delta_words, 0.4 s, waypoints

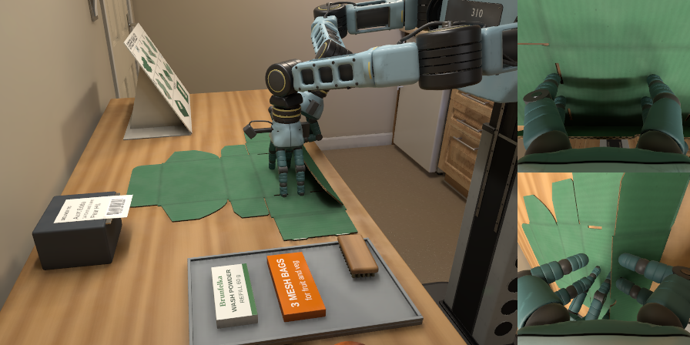R 57 390 971, -50 86 -8, 85 50 13, 33, tips 19 -25 110, 19 25 109, -19 24 109, -19 -25 110. L 52 428 851, -1 100 0, -16 0 99, 112, tips 18 66 131, 19 -66 131, -19 -66 131, -19 66 131. Base. Camera 1322, -1 44 90, 100 2 0

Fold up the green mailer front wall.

R right 40 up 30 away 10 ccw 1 open 1t500500500i500500501m500502502r500500499 L right 2 down 10 tipaway 0 close 10t499496501i500506502m500510503r500492503 B500500500
